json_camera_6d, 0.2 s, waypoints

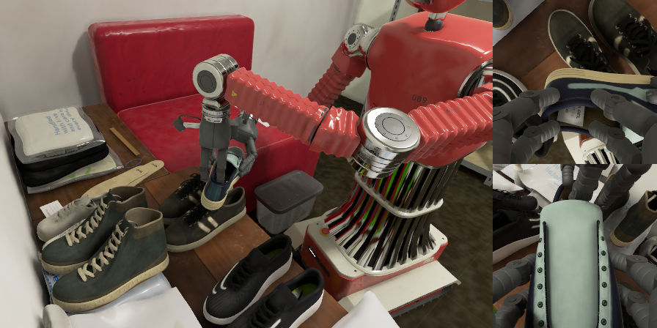R -52 1 851, -35 85 -39, -93 -38 1, 61, tips 18 -39 146, 18 38 146, -18 44 147, -18 -44 147. L -77 17 742, -8 80 60, 3 -60 80, 29, tips 18 23 147, 18 -23 147, -18 -23 146, -18 23 146. Camera 682, 7 -82 -57
{"right": {"position": [-0.052, 0.001, 0.851], "rotation": [0.142, -0.367, -0.919, -0.926, -0.377, 0.008], "gripper": 0.061, "thumb": [0.018, -0.039, 0.146], "index": [0.018, 0.038, 0.146], "middle": [-0.018, 0.044, 0.147], "ring": [-0.018, -0.044, 0.147]}, "left": {"position": [-0.077, 0.017, 0.742], "rotation": [-0.996, -0.082, -0.030, 0.025, -0.597, 0.802], "gripper": 0.029, "thumb": [0.018, 0.023, 0.147], "index": [0.018, -0.023, 0.147], "middle": [-0.018, -0.023, 0.146], "ring": [-0.018, 0.023, 0.146]}}

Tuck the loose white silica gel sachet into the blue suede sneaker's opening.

{"right": {"position": [-0.051, 0.000, 0.850], "rotation": [0.143, -0.372, -0.917, -0.926, -0.378, 0.009], "gripper": 0.046, "thumb": [0.018, -0.006, 0.136], "index": [0.018, -0.011, 0.126], "middle": [-0.018, -0.007, 0.129], "ring": [-0.018, 0.009, 0.128]}, "left": {"position": [-0.074, 0.012, 0.738], "rotation": [-0.996, -0.082, -0.030, 0.026, -0.597, 0.802], "gripper": 0.030, "thumb": [0.018, 0.022, 0.146], "index": [0.018, -0.022, 0.146], "middle": [-0.018, -0.025, 0.147], "ring": [-0.018, 0.023, 0.146]}}
